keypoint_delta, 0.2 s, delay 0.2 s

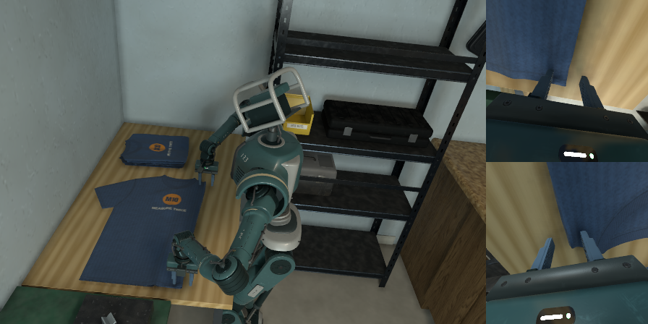R -71 1201 1591, 1 100 0, -100 1 6, 50. L -111 1201 976, -1 100 -1, 100 1 -5, 50. Base. Camera 2025, 5 55 83, 100 -9 0

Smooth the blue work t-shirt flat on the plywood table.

R494459500 L494458502501501500501501500 B500500500
